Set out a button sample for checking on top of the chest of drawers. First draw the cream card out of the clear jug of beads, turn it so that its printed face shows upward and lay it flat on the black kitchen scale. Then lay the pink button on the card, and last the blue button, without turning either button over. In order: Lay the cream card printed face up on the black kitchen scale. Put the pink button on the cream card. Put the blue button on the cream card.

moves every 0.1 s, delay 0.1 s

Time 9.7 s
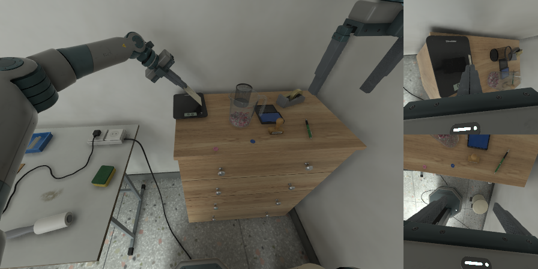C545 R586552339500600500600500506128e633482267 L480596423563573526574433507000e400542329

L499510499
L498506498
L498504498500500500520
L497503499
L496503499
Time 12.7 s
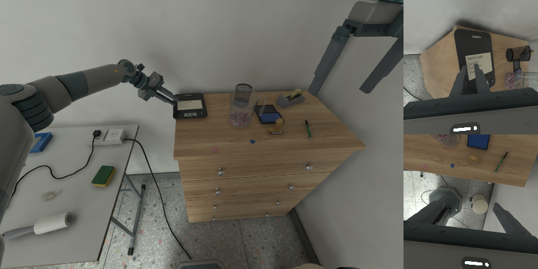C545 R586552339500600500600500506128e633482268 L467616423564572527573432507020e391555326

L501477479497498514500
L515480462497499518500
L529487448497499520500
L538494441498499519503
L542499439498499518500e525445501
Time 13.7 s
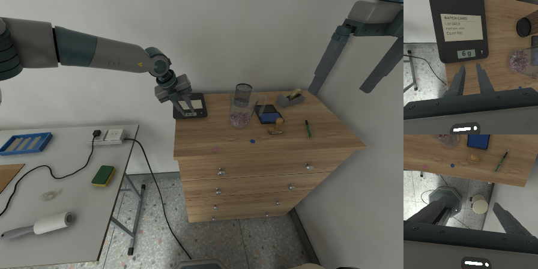C545 R586552339500600500600500506128e633482268 L487610390530592525594467512030e403518325

L543500438499499517500
L543500438499499517504e575465497
L543502439499499516500e579471495
L540506443499499515500
L531518454499499512500
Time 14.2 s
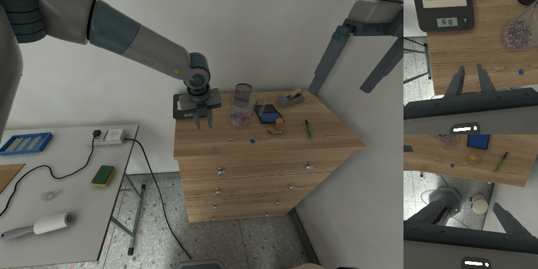C545 R586552339500600500600500506128e632482268 L504610367508597524598488514034e429502324

L521528468500499509500
L510531481
L504526491500500502500
hold
L500507498
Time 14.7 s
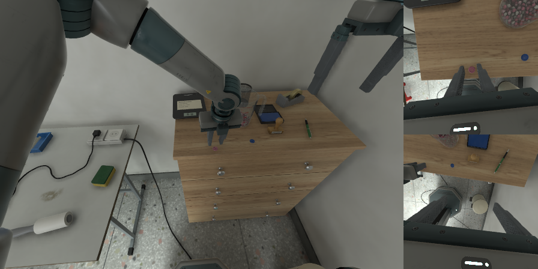C545 R585552339500600500600500506128e632481268 L512618355496597524599500515034e448502324

hold
hold
hold
L499499499
hold
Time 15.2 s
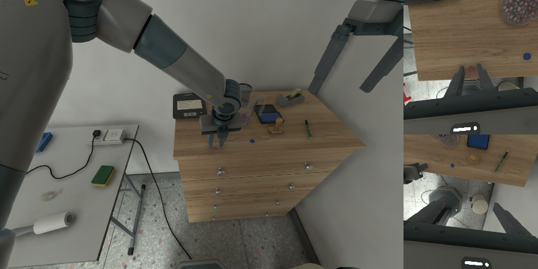C545 R585552339500600500600500506128e632482268 L513621354496597524599500515034e449503325

hold
hold
L498499499
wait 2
L499504500
L499508501
L499511501
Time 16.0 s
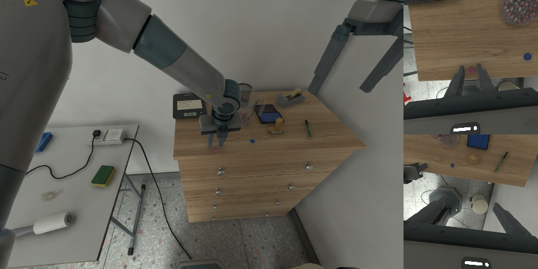C545 R585552339500600500600500506128e632482268 L512621355496597524599500515034e448503325

L499510501
L499507500
L499504499
hold
hold
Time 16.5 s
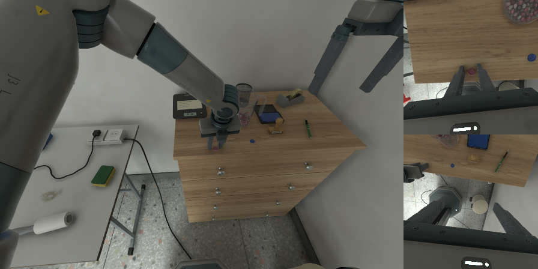C545 R585552339500600500600500506128e632482268 L512625355496597524599500515034e449506326

hold
L499500499500500500484
hold
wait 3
L499500499500500500496
hold
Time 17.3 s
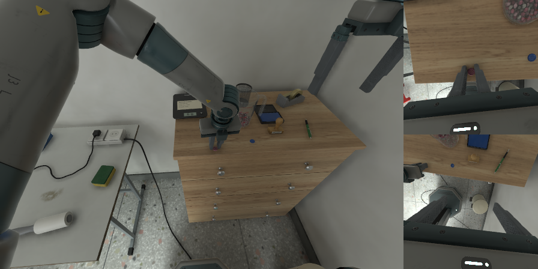C545 R585552339500600500600500506128e632482268 L512625355496597524599500515020e449506326

hold
L499491499
L499482500
L495469509
L491464521
L484470537
L479481551
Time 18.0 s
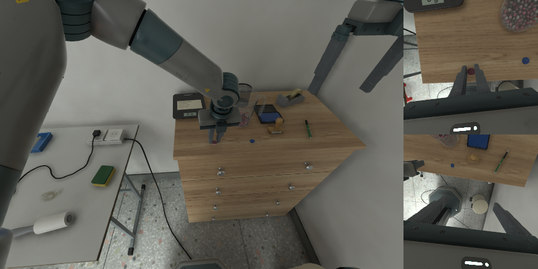C545 R585552339500600500600500506128e632481268 L511616359496597524599500515020e446503325

L475492560e481520511
L474498565e485525512
L474499566e489527512
L473499565
L473498565
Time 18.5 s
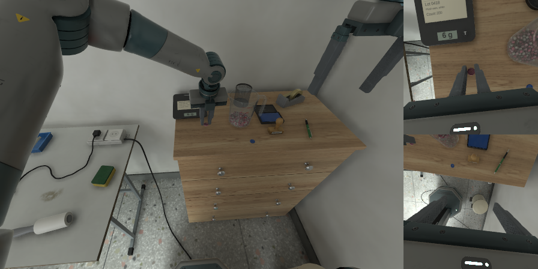C545 R585552339500600500600500506128e632482268 L503614382496597523599500515020e439509328

L473499565
L473499565
L473500565
L475500564
L476501561
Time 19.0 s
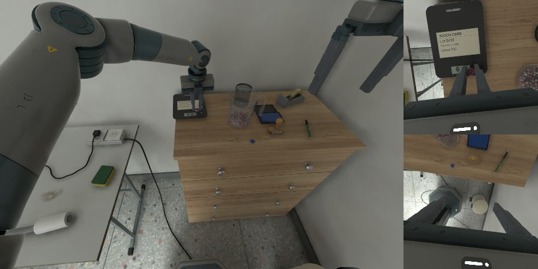C545 R585552339500600500600500506128e632482267 L493614408496597523599500515020e438522333

L481509546
L487517530
L493519514
L497515505
hold
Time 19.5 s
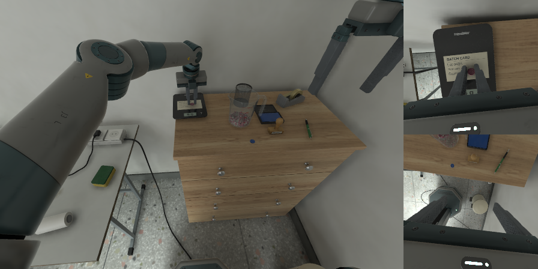C545 R585552339500600500600500506128e632482267 L487619423496597523599500515020e445537335

hold
hold
hold
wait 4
L499499497
hold
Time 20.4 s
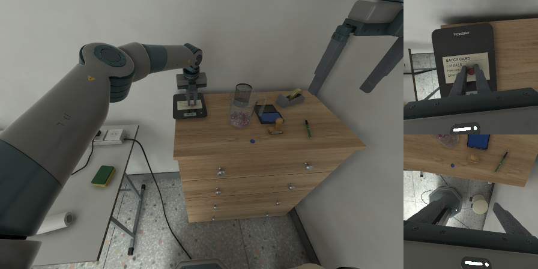C545 R585552339500600500600500506128e632482267 L487620424496597524599500515020e446538335

hold
L499499498
hold
hold
L499499498500500500511
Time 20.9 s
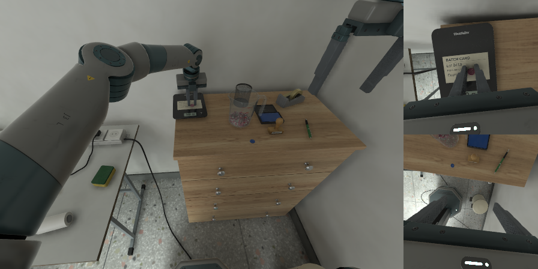C545 R585552339500600500600500506128e632482267 L487620424496597524599500515020e446538335

hold
hold
hold
L499495498
L500486497
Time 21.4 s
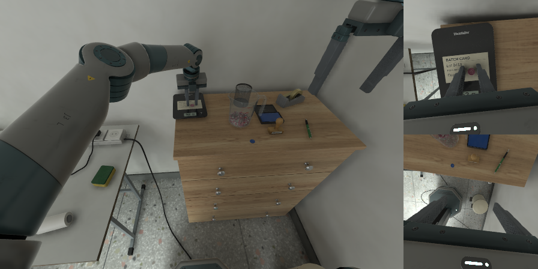C545 R585552339500600500600500506128e632482267 L487620424496597524599500515031e446538335

L504478490
L512474475
L521477459
L529485445e489459491
L533492438
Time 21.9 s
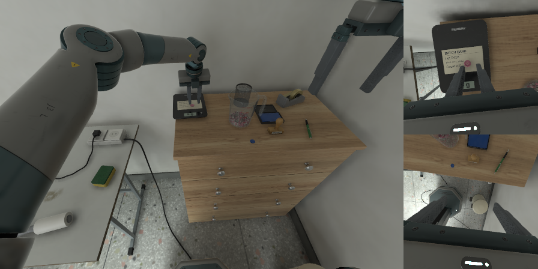C545 R585552339500600500600500506128e632482267 L491613416496597524599500515031e443530334

L535497435
L536499433
L536499433
L538499434
L540499435
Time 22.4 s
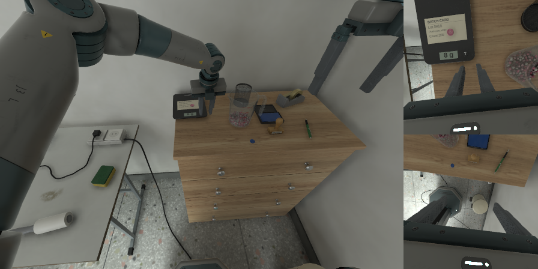C545 R585552339500600500600500506128e632482268 L505612392496597525599500515031e442515330

L545499440499500499503
L551500446e540489491
L557500455
L563500465e552508494
L567500474e553522498
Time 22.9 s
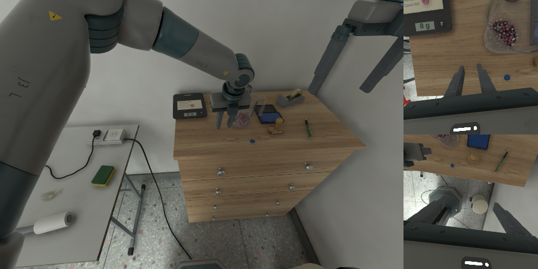C545 R585552339500600500600500506128e632482268 L522612372497597524599500515034e454508326

L570500481e555531498
L565506487e551540500
L553517491e543544501
L536525494e530545504
L519526496e516537505
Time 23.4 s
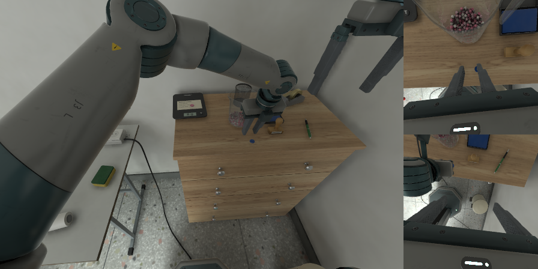C545 R585552339500600500600500506128e632481268 L549615364496597523599500515034e473518325

L508519498e507528505
Le502517504
L500504499
hold
hold
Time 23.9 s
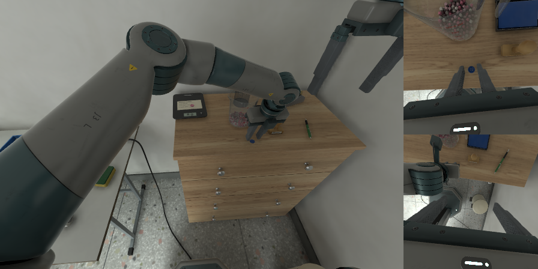C545 R585552339500600500600500506128e632481268 L552621364497597524599500515034e477528327

hold
hold
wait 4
L498503500
L498507501
L498510501
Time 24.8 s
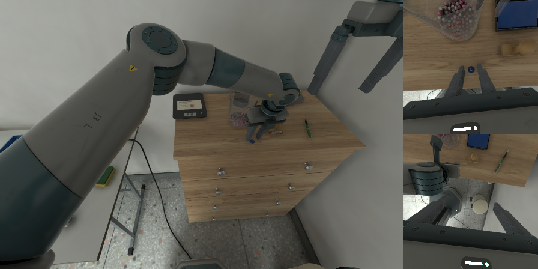C545 R585552339500600500600500506128e632482268 L552622364497597524599500515034e476528327

L499509501
L499507500
hold
hold
hold
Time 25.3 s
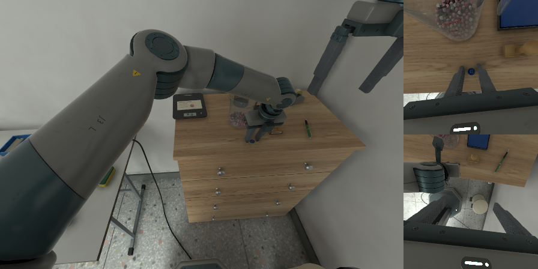C545 R585552339500600500600500506128e632482268 L552625365497597524599500515034e477531327

L499500499500500500484
hold
hold
L499500499500500500496
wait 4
L499490499
L497480499
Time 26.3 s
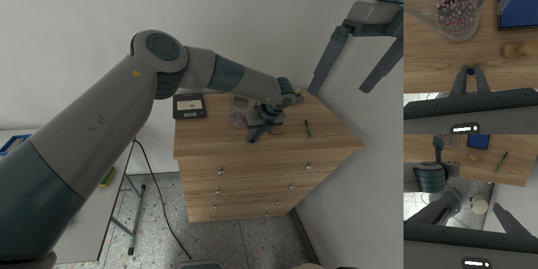C545 R585552339500600500600500506128e632482268 L552625365497597524599500515020e477531327

L486468500
L471464501
L452471503
L438482506
L430492512
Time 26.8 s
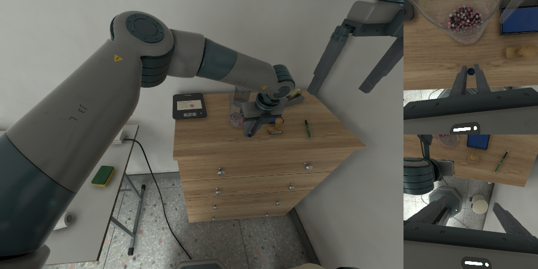C545 R585552339500600500600500506128e632481268 L545616366497597524599500515020e469523328

L428498519
L431499528
L434499535
L440499543
L444499549
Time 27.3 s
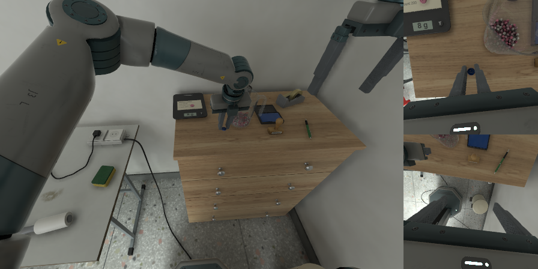C545 R585552339500600500600500506128e632482268 L520614374497597523599500515020e446520332

L448499554
L450499557
L451499558
L451499558
L451499558
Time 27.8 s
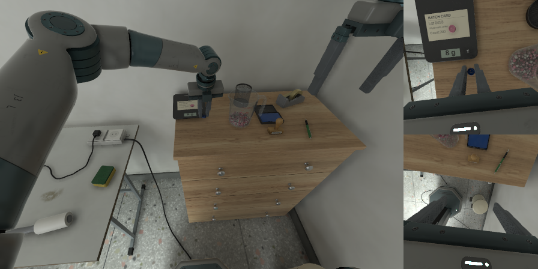C545 R585552339500600500600500506128e632482268 L500614395497597523599500515020e434526333

L452499558
L452500558
L454502556
L464509544
L476517529
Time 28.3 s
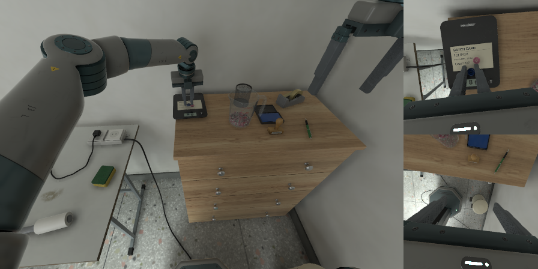C545 R585552339500600500600500506128e633482267 L482614419497597522599500515020e433535335

L487519514502500501500
L494515505
hold
hold
hold
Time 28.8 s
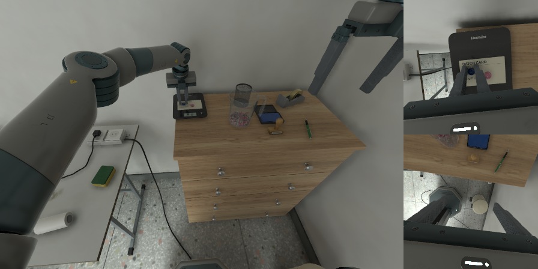C545 R585552339500600500600500506128e633482267 L476620426496597524599500515020e436542336

hold
hold
hold
hold
L500499497
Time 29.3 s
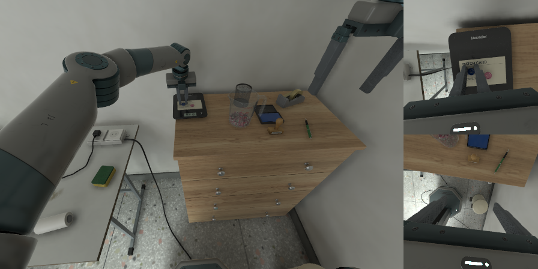C545 R585552339500600500600500506128e633482267 L476620426496597524599500515020e436542336

hold
hold
hold
L499499498500500500511
hold
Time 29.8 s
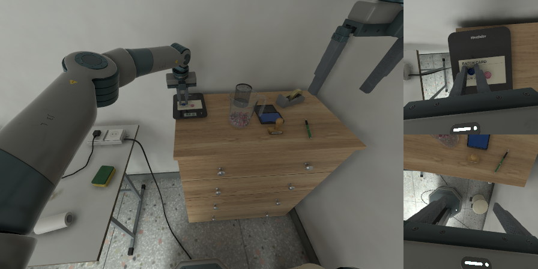C545 R585552339500600500600500506128e633482267 L476620426496597524599500515020e436542336

hold
hold
L499498499
L499490499
L499480497500500500506
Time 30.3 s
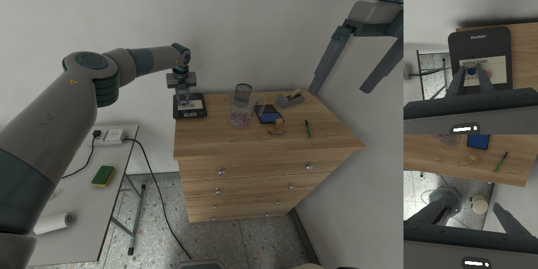C545 R585552339500600500600500506128e633482267 L476620426496597524599500515031e436542336

L497464489
L495453479500500499510e478463494
L492449465
L490449453500500500509
L489452446
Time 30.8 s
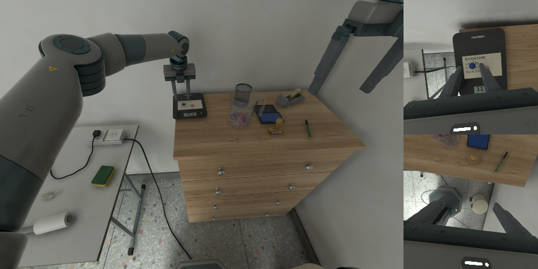C545 R585552339500600500600500506128e632482267 L475608422496597524599500515047e430532334

L489456446499500500503
L491465455
L493474466
L496485479
hold
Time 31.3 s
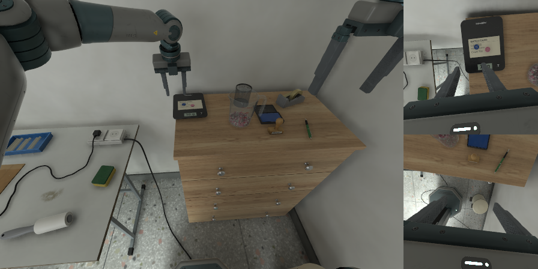C545 R586552339500600500600500506128e633482268 L472592404496597525599500515059e414515328

hold
hold
hold
hold
hold
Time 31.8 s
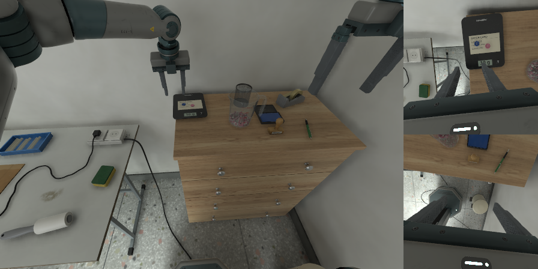C545 R586552339500600500600500506128e633482268 L471590402496597524599500515059e412514327

hold
L499499499
hold
hold
hold
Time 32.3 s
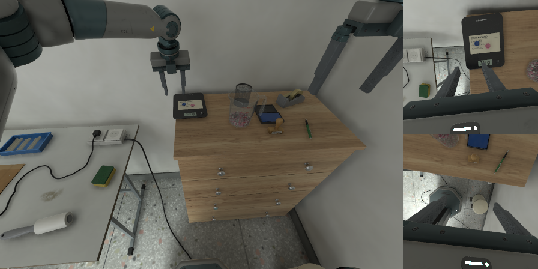C545 R586552339500600500600500506128e633482268 L471590402496597524599500515059e412514327

done
